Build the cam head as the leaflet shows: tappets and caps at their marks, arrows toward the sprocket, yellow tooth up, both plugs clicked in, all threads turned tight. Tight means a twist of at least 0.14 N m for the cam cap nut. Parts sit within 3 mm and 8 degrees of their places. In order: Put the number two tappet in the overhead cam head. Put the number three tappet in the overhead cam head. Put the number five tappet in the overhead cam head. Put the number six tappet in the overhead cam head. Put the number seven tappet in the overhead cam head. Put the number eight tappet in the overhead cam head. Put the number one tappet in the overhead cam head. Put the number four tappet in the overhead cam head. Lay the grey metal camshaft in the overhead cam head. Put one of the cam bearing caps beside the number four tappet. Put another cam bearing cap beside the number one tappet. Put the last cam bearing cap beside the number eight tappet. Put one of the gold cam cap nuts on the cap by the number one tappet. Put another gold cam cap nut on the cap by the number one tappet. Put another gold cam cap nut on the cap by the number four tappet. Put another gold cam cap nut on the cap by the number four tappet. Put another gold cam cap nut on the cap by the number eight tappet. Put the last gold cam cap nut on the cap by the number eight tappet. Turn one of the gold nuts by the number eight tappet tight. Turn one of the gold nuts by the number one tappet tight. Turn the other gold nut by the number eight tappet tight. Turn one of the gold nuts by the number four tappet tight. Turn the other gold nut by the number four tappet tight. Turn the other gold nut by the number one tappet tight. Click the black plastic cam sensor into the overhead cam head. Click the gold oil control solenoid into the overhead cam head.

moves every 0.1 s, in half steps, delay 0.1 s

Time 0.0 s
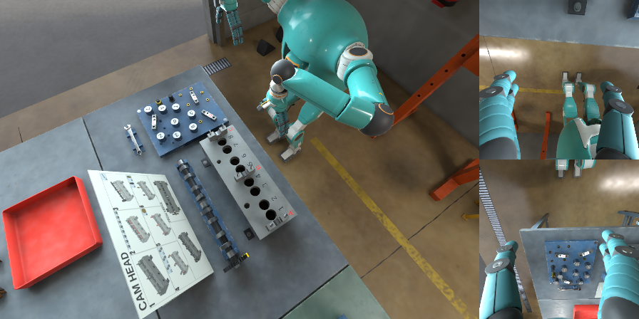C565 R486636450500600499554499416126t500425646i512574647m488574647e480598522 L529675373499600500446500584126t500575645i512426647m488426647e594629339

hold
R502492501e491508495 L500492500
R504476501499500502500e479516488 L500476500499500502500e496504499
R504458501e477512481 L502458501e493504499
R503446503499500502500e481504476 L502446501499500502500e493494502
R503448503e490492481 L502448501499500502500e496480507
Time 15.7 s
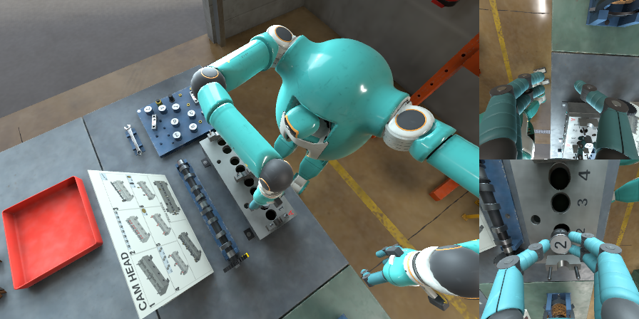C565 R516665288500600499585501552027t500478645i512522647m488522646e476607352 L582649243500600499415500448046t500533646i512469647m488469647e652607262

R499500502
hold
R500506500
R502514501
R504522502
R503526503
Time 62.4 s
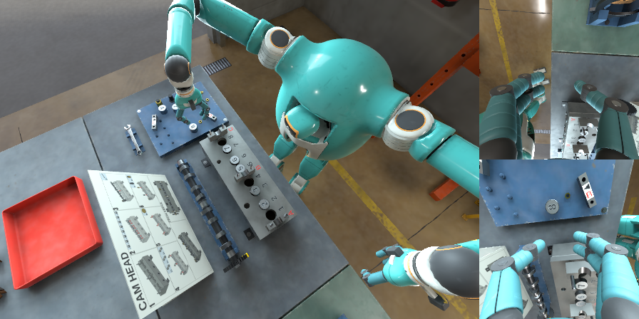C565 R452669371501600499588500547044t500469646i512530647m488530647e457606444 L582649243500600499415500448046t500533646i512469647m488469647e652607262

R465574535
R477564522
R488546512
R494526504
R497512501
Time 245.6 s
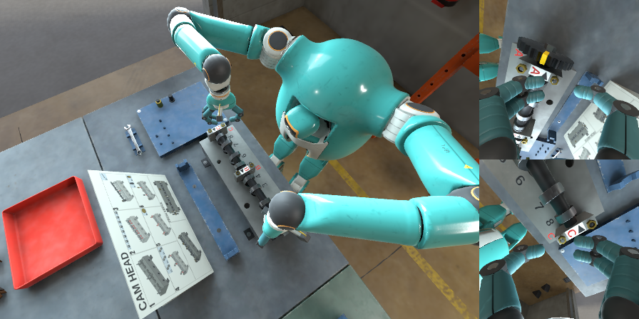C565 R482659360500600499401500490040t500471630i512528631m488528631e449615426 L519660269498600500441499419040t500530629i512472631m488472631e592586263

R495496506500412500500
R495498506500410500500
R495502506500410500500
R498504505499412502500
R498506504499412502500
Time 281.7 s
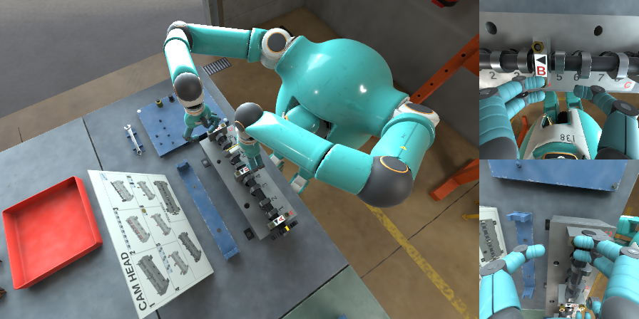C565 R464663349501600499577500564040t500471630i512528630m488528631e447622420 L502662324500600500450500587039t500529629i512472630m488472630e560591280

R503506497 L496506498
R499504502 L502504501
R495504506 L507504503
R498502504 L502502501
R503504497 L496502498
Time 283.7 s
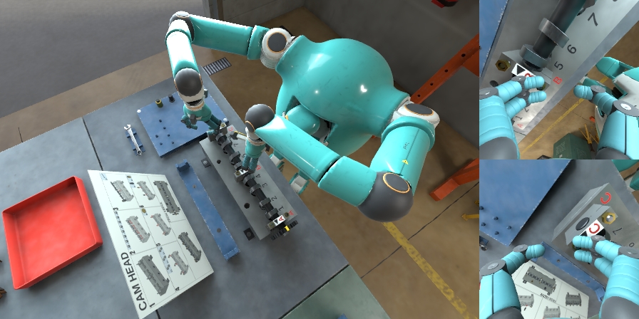C565 R463665355500600499597500476040t500471630i512526630m488529631e448619428 L509664325500600500542500591039t500529629i512472631m488474630e562597274

Rm500497500
R499504502500504500500 L501504498503504499500m500492504
R501504507502522501500i500504501m500496499 L504504495503522499500
R502504510502542501500i500505501 L508504493500540500500
R503504512503550499500 L509504491500550500500m500491503e507506490
R503502512500548500500 L507504490500548500500
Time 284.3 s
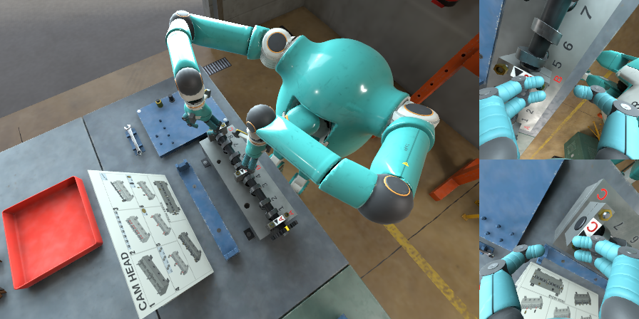C565 R463665356500600499592500461040t500471630i512526630m488529631e449619429 L510664324500600500555500583039t500529629i512472631m488474630e563598273

R503502508502530501500i500506502m500495500 L502504495500530500500m500496501
R500502504503512499500i500507502
Rm500492499 L498502499503502499500m500498501
Ri500508502m500491499
Lm500498501
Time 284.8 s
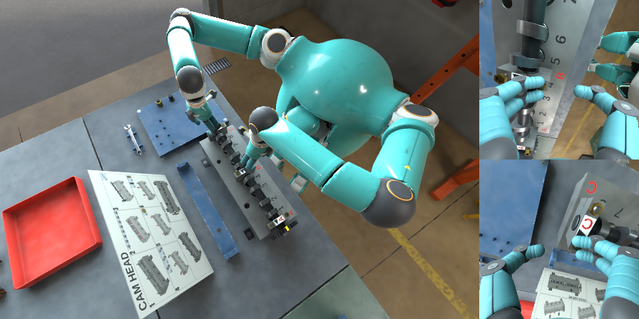C565 R464665357500600499581499441041t500471630i512526631m488532631e449618430 L511664323500600500573500569041t500529629i512472630m488470631e564599272

Ri500509501m500490498 L500502500500504500500m500499501
Rm500489498 L502502496500522500500
Ri500510501 L505502494501540498500m500500501
Rm500488498 L504502491501548498500
Rm500487498 L504504491500548500500
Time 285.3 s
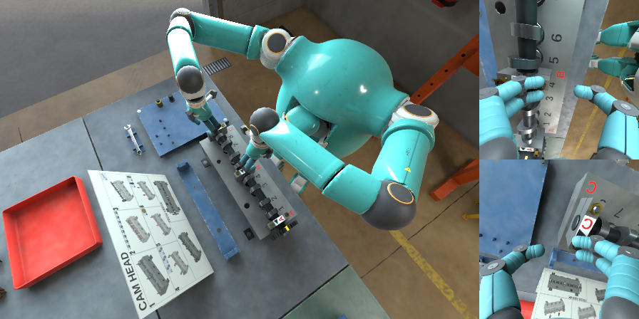C565 R464665357500600499581499441040t500471630i512525630m488532631e449618430 L512664322500600500583500556041t500529629i512472631m488471631e565600271

Ri500511501m500487497 L502504495500530500500
Ri500512501m500486497 Lm500500501
L500502500501504498500
Ri500513502m500485497
Rm500484497
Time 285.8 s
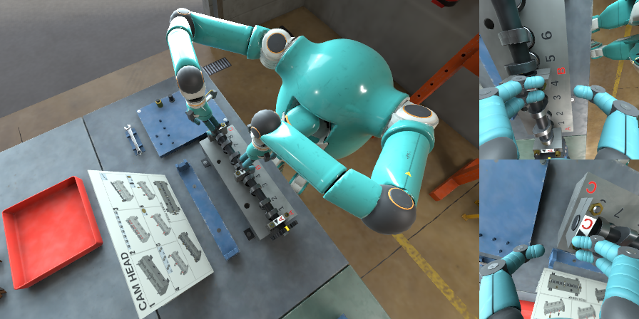C565 R464665357500600499581499441040t500471630i512525630m488532631e449618430 L512664321500600500593500536040t500529629i512472631m488471631e566602269

R499502502502498501500i500514502m500484496 L499504502500498500500
R496502498502486501500m500483496 L498504504500484500500m500500501
R495502496500472500500i500515502 L499502508501472498500m500500501
R497498497500476500500m500482496 L499496506501476498500m500500501
R498490499502486501500i500515502m500482495 L498490504500486500500m500501500
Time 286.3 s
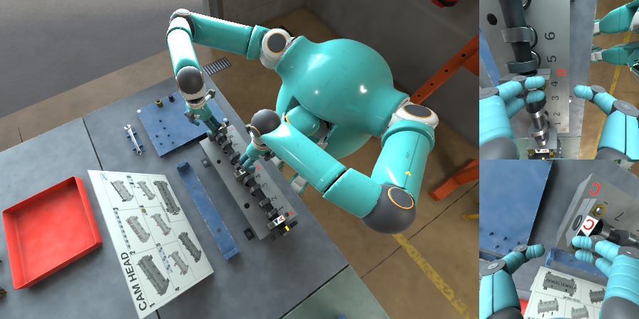C565 R463665356500600499587499450040t500471630i512526630m488531631e449619430 L512664321500600500589500546040t500529629i512472630m488471631e565602270

R497482501 L497482501500494500500e504482506
R500474500500498500500i500510501 L497476501
R511478496i500495499m500503500 L489480495m500500499
R520490489i500490499m500511503 L482490487
R518494489i500490499m500512504 L482496487
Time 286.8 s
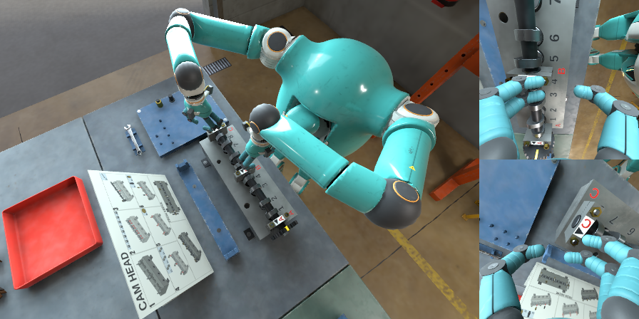C565 R464661356500600499590500456039t500471630i512539632m488515627e449617428 L511660322500600500586500552040t500529629i512472631m488472631e566598271

R512498492i500494499m500508502 L488500492
L495500498
hold
R500500500
hold
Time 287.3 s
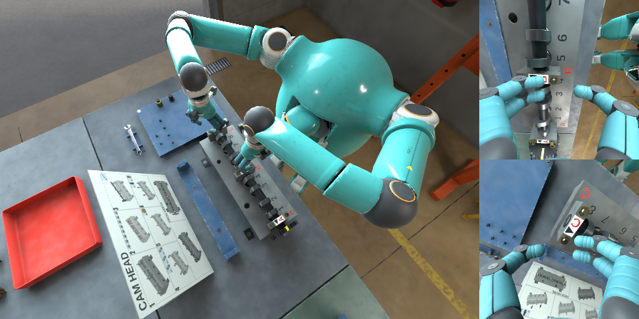C565 R467660354500600499590500456040t500471630i512529631m488527630e448617426 L508659320500600501586500552040t500529629i512472631m488472630e565599272

R500500500500494500500 L498500499500492500500
R501496498500462500500 L495496502498458499500
R502492495500428500500 L494492504498424499500
R501492492500414500500 L491494505498408499500
R502494490500412500500e497504488 L491502505498406499500e494476517
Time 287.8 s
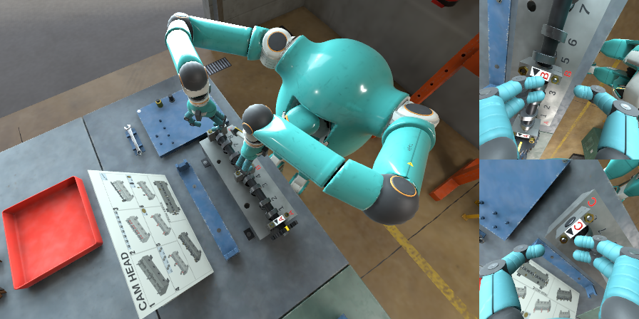C565 R467659353500600499600500491040t500471630i512529631m488527630e448618425 L507658320500600500559500581040t500529629i512472631m488472630e564597273

R502500490500412500500e499504488 L494508504498410499500e498476514
R501506492500412500500 L497510503499418502500e500482511
R501508494500414500500 L498508499499450502500
R501510498500424500500 L501504498500482500500
R500506500499454502500
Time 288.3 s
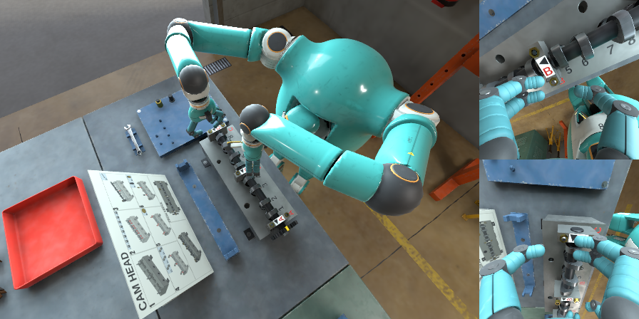C565 R468660351501600499574500567040t500471630i512529631m488527630e447621421 L506660321500600499497501600040t500529629i512472631m488472630e563592276

hold
R500500500500498500500
hold
R499502497 L499502502
R494504493 L500502511
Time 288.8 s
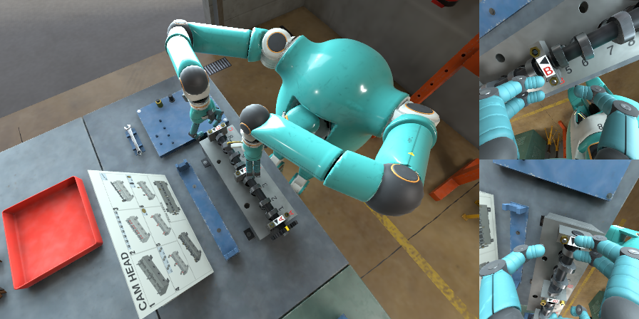C565 R467660351500600499565501576040t500471630i512529631m488527630e447622421 L506660321500600499497501600040t500529629i512472631m488472630e564592276

R489506486 L501504518
R487510485501500498500 L502510521
R487514485 L501514518
R493514492 L500514511
R499510497 L498510504
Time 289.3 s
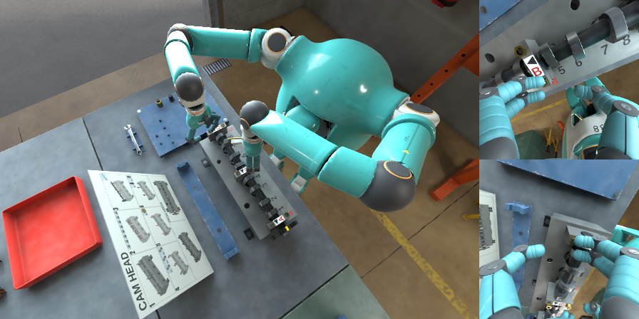C565 R465663348501600499565500576040t500471630i512529631m488527630e447623419 L506662325500600499497501600040t500529629i512472631m488472630e561592278

R503508499 L497508501503500499500
R503506497 L497506501
R498504499 L502506501
R494502504 L507504499
R498504504 L503502499
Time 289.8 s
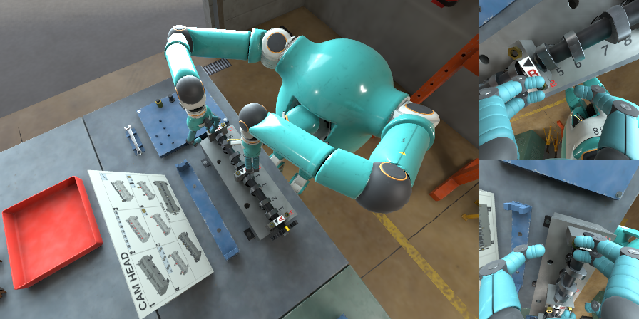C565 R465664348501600499565500576040t500471630i512529631m488527630e447624418 L506664325501600500497500600040t500529629i512472631m488472630e561594278

R503504497 L496502500
R503504497 L498506499
R500506500500502500500 L500506500499504502500
R496506505500522500500 L504504500500522500500m500500501
R492502507500542500500 L509504500500542500500
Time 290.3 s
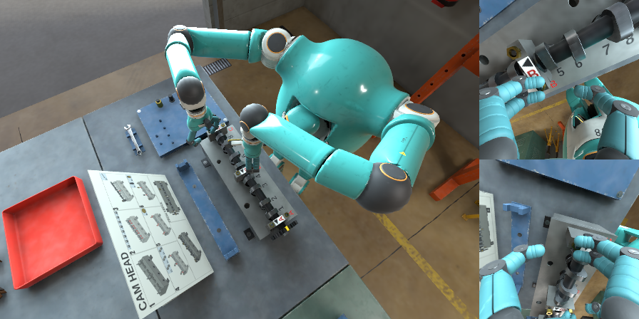C565 R465665348501600499567500574039t500471630i512528630m488527630e447625419 L506665325500600499500501600040t500529629i512472630m488472630e561594278

R491502509500550500500i500500501 L512504499500552500500
R491502509500548500500 L511504496502550501500
R495502506502532501500 L505504498503530499500m500498502
hold
Ri500502502 Li500501501m500497502
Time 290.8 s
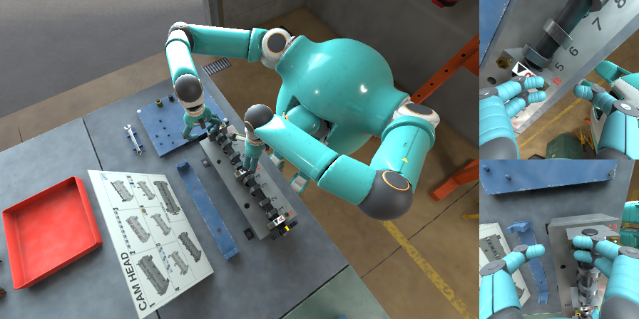C565 R463665350501600499588500547039t500471630i512526630m488529630e447624422 L508665325500600500535500594039t500529629i512472630m488474630e562597275

Ri500503502m500499501
L500504500500506500500m500496502
Ri500504502 L503504499500520500500
L505504498501530498500
L503504497501524498500m500496502
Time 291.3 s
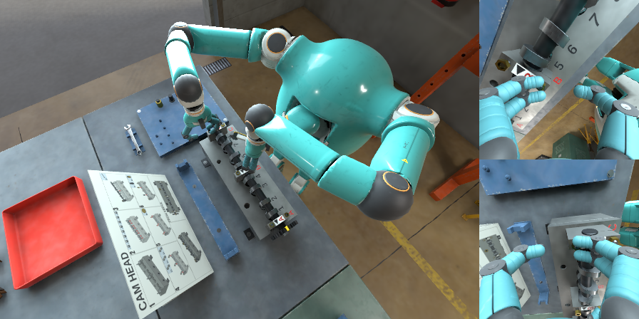C565 R463665350501600499588500547039t500471630i512526630m488529631e447624422 L509665325500600499543501590039t500529629i512471631m488474630e562597275

Ri500505502 Lm500495502
Rm500498501
Rm500498500 Li500502501
L498504499501504498500m500494502e500498500
Ri500506502 L503504497501522498500e503500497
L507504494501540498500
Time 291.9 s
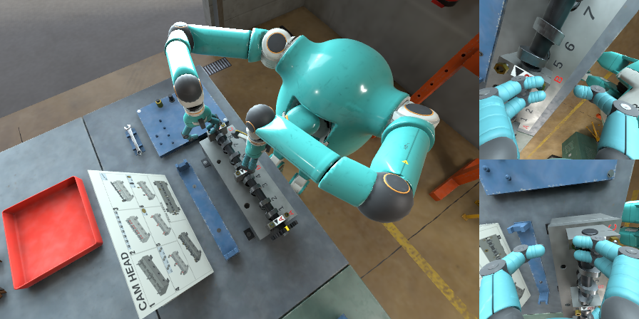C565 R463665350501600499588500547039t500471630i512526630m488529631e447624422 L509665324500600499550501587039t500529629i512471631m488474630e563597274

Rm500497500 L508504493501548498500
Ri500507502 L506504492500548500500i500503500m500493501
L502506495500532500500
hold
Lm500492502
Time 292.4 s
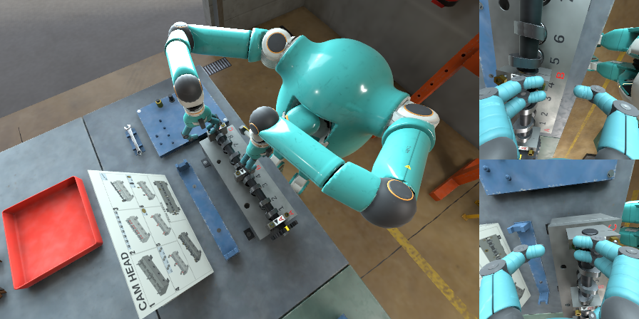C565 R463665350501600499588500547039t500471630i512526631m488529631e447624422 L511665323499600499576501565039t500529629i512471631m488474630e564599272

Ri500508502 Lm500491502
R500504500500500500500 L498504499501500498500
R501504498500488500500m500496500 L497504503501488498500i500503500
R502502496502476501500i500509502 L494502504501476498500m500490502
R502498496502478501500 L494498504501478498500i500504500
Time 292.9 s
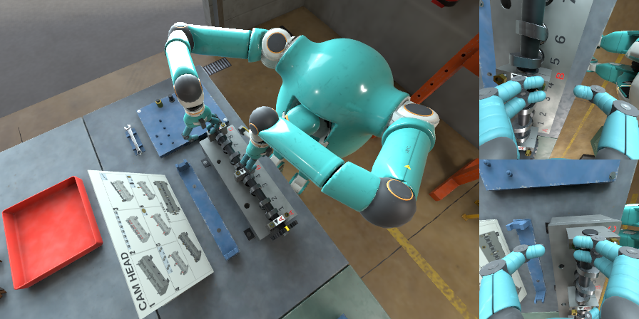C565 R463665349501600499585500553039t500471630i512527630m488528631e447624421 L511665323500600500572501570040t500529629i512471631m488473630e564599272

R501492498500488500500m500496499 L497492503501488498500
R500482500499496502500 L497484501i500502500
R501474503i500503500 L496476498500498500500i500499500m500501500
R510480507500500500500i500497499m500501500 L492480490i500498500m500506499
R517488512i500494499e502486510 L488488483m500507499
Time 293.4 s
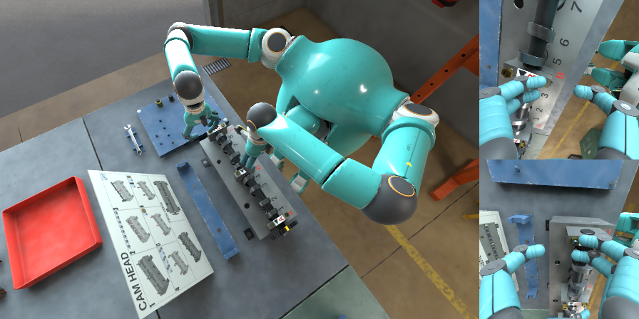C565 R464661349500600499580500560042t500471630i512535632m488525630e447623420 L510661323500600500565500576042t500529629i512474631m488465632e564597273

R517494512i500494499m500503501 L487496485i500498500
R511498509m500502500 L490500489i500499500m500503499
R506502505
hold
hold
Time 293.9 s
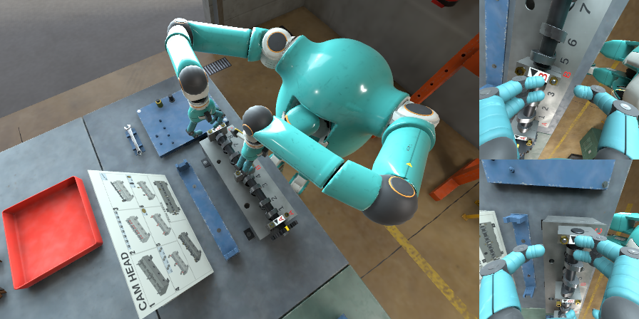C565 R467660352500600499580500560040t500471630i512528631m488528630e447621422 L507660320500600500565500576040t500529629i512472631m488472630e564597273

hold
R500488500t500494503i500508506m500509506 L500486500t500506504i500491506m500492506
R502474496t500490510i500513514m500513515e502478496 L500472496500502500500t500510511i500487515m500487515
R514472484500502500500t500477515i500519513m500519514e501468483 L507472479498504499500t500523515i500480513m500481513
R527478470t500479511i500520508m500520508e498478460 L516478459500508500500t500521511i500480508m500480509e531488481
R545486450500504500500i500513503m500513503e499478438 L526484433500512500500
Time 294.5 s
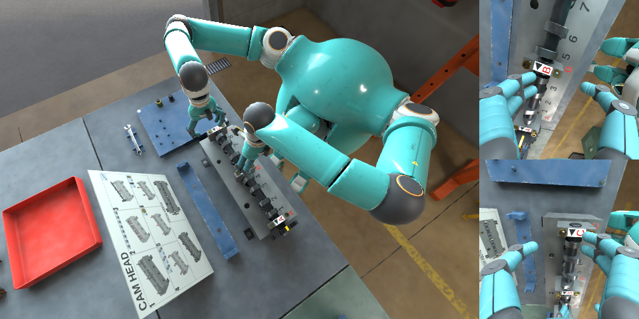C565 R469655350501600499580500560075t500454643i512546645m488545645e448617420 L508655317500600499567500574074t500546643i512454645m488455645e566595273

R558490434500506500500m500507501e502480418 L531488413500516500500i500493501
R563494428500506500500t500498499e507490407 L534494406500518500500t500502500
R565500428500506500500t500498500e511498402 L536498406500518500500t500501500
R565502428500506500500e518498403 L535498408498516499500t500501500
R565508428500506500500e523502405 L535506408498516499500
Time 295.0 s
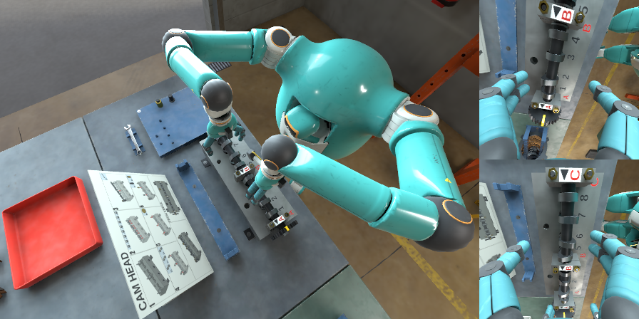C565 R486653332500600500583500556095t500444645i512555646m488555647e449613398 L518652294500600500577500563095t500556646i512444646m488445647e582596262

R562508431e527500416 L533508412498516499500
R556514440498504499500 L530512424498514499500
R539522456498504499500 L519524449500510500500
R522526475498504499500 L508530473500506500500
R509524489 L502526490
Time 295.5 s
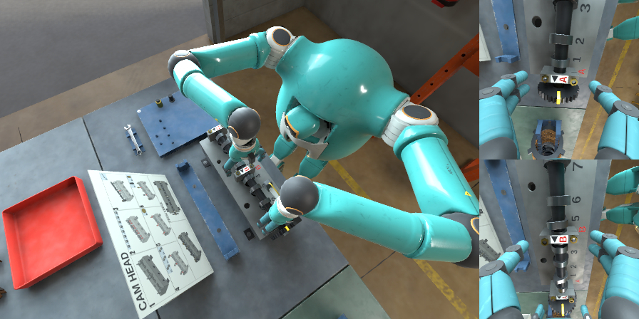C565 R500658316501600500585500552096t500443646i512555646m488556647e456614376 L525656274500600499585500553095t500556646i512444646m488445647e596601256

R501518498500500500500 L501518498
L502510501
R502502501
hold
hold
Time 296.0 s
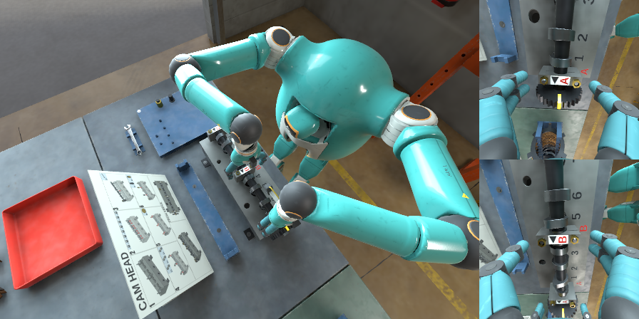C565 R501661315501600500586500552096t500443646i512555646m488556647e456616374 L525660274500600499585500553095t500556646i512444646m488445647e597603255

R504504500 L493506501
R512508497 L485510504
R525506489 L475508513
R533502486 L467502514
R521500512 L478500490
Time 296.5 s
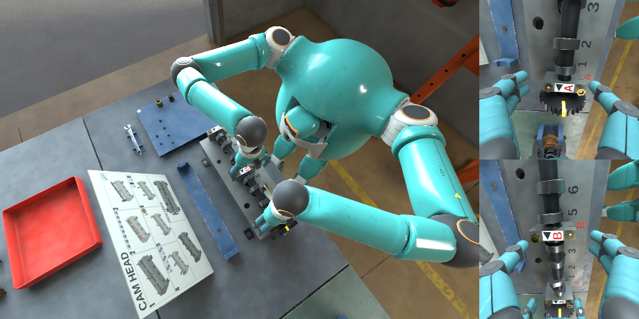C565 R505662314501600500586500552096t500443646i512555646m488556647e457617372 L521661275500600499585500553095t500556646i512444646m488445647e593604255

R502500540 L499500462
R478500543 L523500458
R465502535t500505500 L537498466
R476502496t500507501 L524498500t500493501
R495500463t500502500 L504500535500502500500t500497500
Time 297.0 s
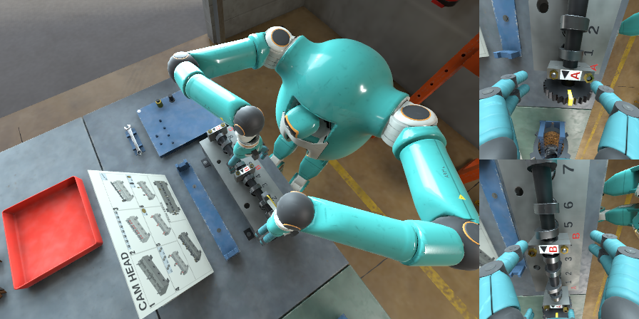C565 R501662321501600499585500552096t500443645i512555646m488556647e455617378 L525661269500600499585500553096t500558645i512444646m488445647e596605254

R520500456 L478502543t500499500e469490510
R536500470 L464502530
R525500507 L476500496t500501500
R502500538e488494527 L498500462
R478500543e477496547 L522500457
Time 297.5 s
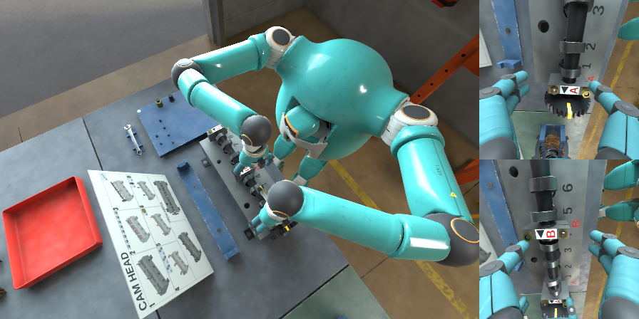C565 R506662316501600499585500552096t500442645i512555646m488556647e458617371 L520661273500600499585500553095t500557645i512444646m488445647e591604256

R465502533 L535498465
R477504498t500506501 L524502500t500493501
R497500463t500502501 L503500537
R520500456 L478500543t500499500
R536500470 L464500530
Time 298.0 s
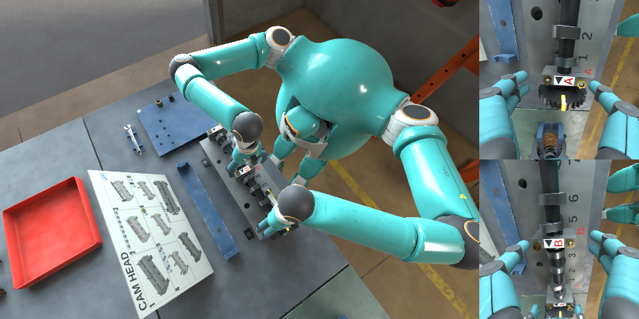C565 R502662316501600500585499552095t500444646i512555646m488556647e456617376 L524661273500600499585501552094t500556645i512444646m488445647e596604255

R524500504 L476500494t500501500
R503500537 L498500462
R478500545 L522500457
R464500536 L535500465
R477500498t500506500 L526500501t500493501
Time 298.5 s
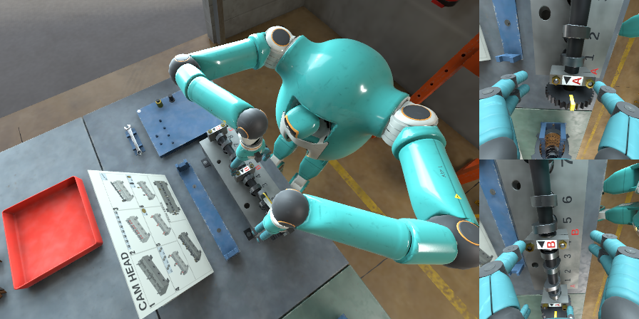C565 R503662320500600499585500552098t500441645i512555646m488556647e456617375 L523661269500600499585500553099t500561645i512444646m488445647e594605255

R498500462t500502500 L503500537
R521500454 L478500543t500499500
R535500472t500499500 L464502530e459494512
R524502506 L476500496
R502500538 L497500463
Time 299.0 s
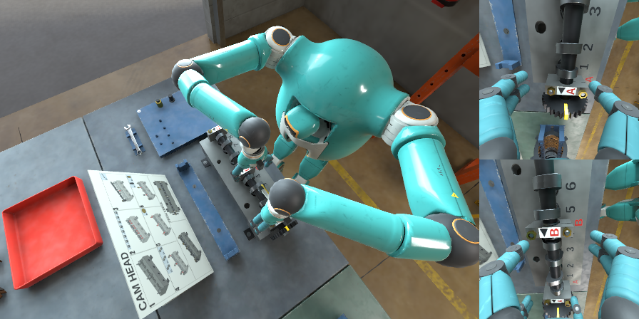C565 R506662314501600500585499552095t500443646i512555646m488556647e458617371 L520661276500600499585500552095t500556645i512444646m488445647e592604256

R478500545e475496546 L522500455
R465502533t500505501e478496545 L535500465
R477502496t500506501 L524500500t500493501
R498500462t500502500 L504500535
R522500457 L478502543t500499500
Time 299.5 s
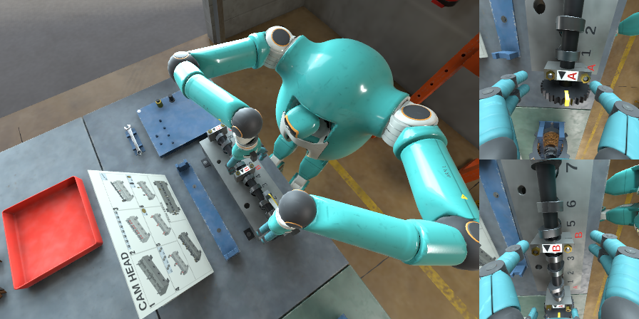C565 R501662319501600499585500552095t500444646i512555646m488556647e455617378 L525661271500600499585501553095t500556645i512444646m488445647e597604254

R535500472 L464500530t500501500
R524500506 L476500496
R503500537 L497500463
R478500543 L522500455
R465502535 L537498466
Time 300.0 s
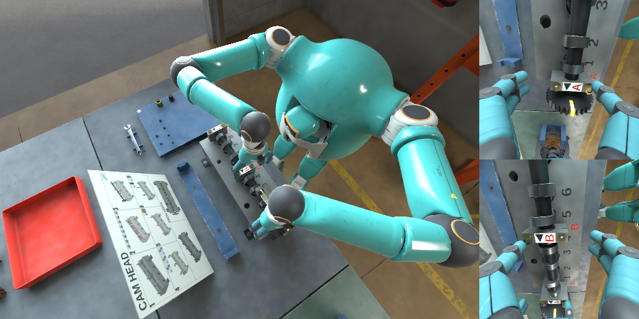C565 R505662318500600499585500552101t500437644i512555646m488556647e457617373 L520661272500600500585500553101t500563644i512444646m488445647e592605256

R477502498t500506501 L526498501t500493501
R497500463 L503502537e496490505
R520500456t500501500 L477502542t500499500
R534500469t500499500 L463500529
R524502506 L476502494
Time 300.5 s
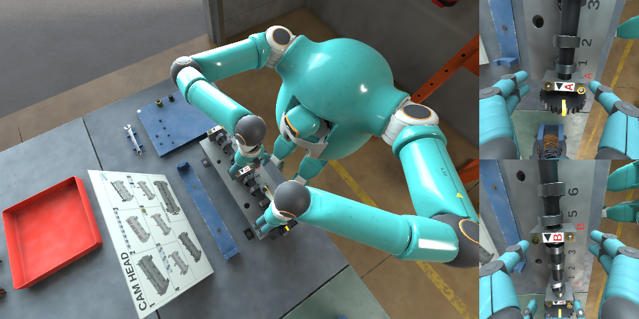C565 R504662314501600500585499552094t500444645i512555646m488556647e457617373 L521661275500600499585500552095t500556645i512444646m488445647e594604255

R502500538 L499500462
R480498544 L523500458
R467502534t500505501 L535498465
R476502496t500507501 L524498500t500493501
R496500461t500502500 L503502537t500497501
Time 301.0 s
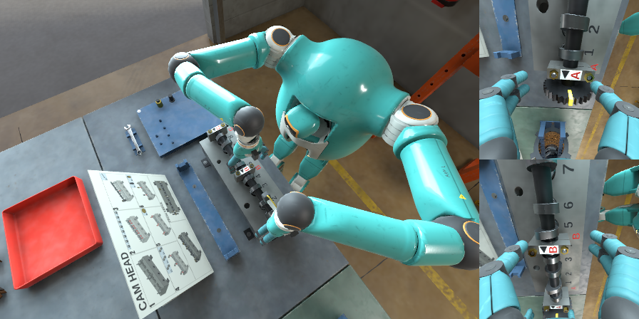C565 R501662321501600499585500552096t500443645i512555646m488556647e455618378 L525661268500600499585501553096t500558645i512444646m488445647e596605255

R520500456 L478502543t500499500
R535500472 L463500529t500501500
R524500506e503492493 L476498496
R502500538 L499500464e508498497
R480500544 L522500455
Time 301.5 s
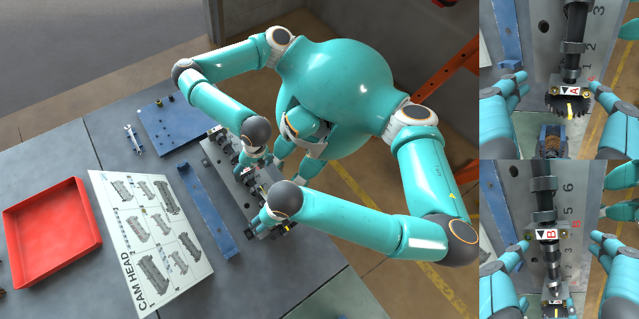C565 R506662316501600500586500552096t500443645i512555646m488556647e458617371 L520662273500600499585500553095t500557645i512444646m488445647e591605256

R467500534 L535498465
R477502498t500506501 L524500500t500493501
R492500464 L507500534
R499500469t500501500 L499500530t500499500
R500500489t500499500
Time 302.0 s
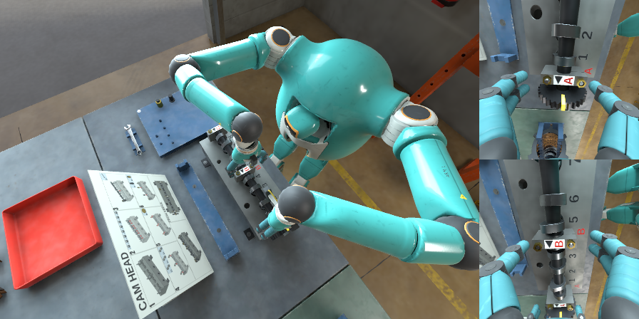C565 R501662316501600500585499552094t500444645i512555646m488556647e456618376 L525661273500600499585501552094t500556645i512444646m488445647e596604254

hold
hold
R519500487 L479500512
R535500481 L462502520
R525500507 L475502493
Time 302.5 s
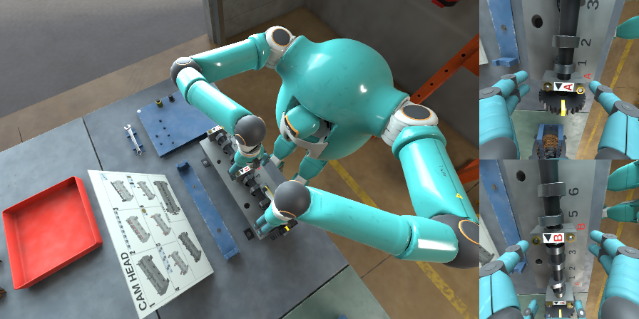C565 R504662314501600500586499552095t500443645i512555646m488556647e457618373 L522661275500600499585500552095t500556645i512444646m488445647e594604255

R503500537 L498500462
R478500543 L523498458
R465502535t500504501 L537498466
R477502496t500507501 L524500500t500493501
R498500462t500502500 L501502536t500497501e494490504
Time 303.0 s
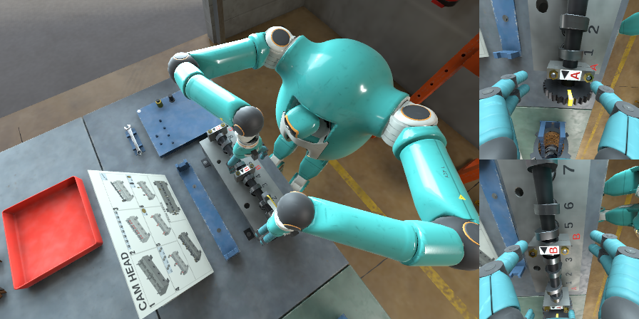C565 R501662321501600499585500552096t500442645i512555646m488556647e454618378 L525661269500600499585501553096t500558645i512444646m488445647e596605254

R520500456 L478500543t500499500
R535500472e521492463 L464500530t500501500
R524500506 L476500496
R503500537 L498500462
R478500543 L522500455
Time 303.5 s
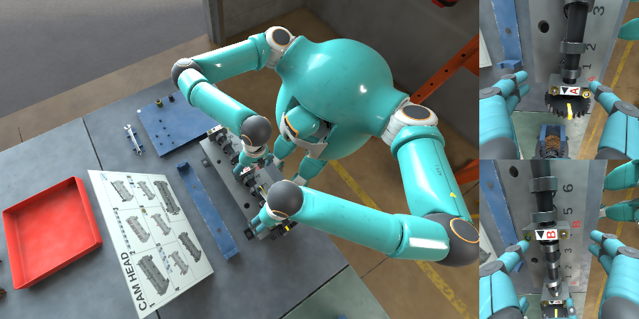C565 R506662316501600499585500552096t500442645i512555646m488556647e458617371 L520661273500600499585500553095t500557645i512444646m488445647e591604256

R465502535t500504501 L537500466
R477502498t500506501 L524500500t500493501
R497500463t500502501 L503500537
R520500456 L478500543t500499500
R536500470 L464500530
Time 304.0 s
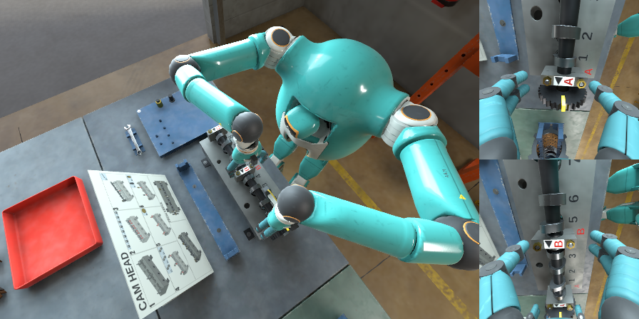C565 R502662316501600500585499552095t500444646i512555646m488556647e456618375 L524661273500600499585500553094t500556645i512444646m488445647e596605254

R524500506 L476500496
R502500538 L498500462
R478500543 L522500455
R465502533 L535500465e541494492
R477502496t500506500 L524500500t500493501
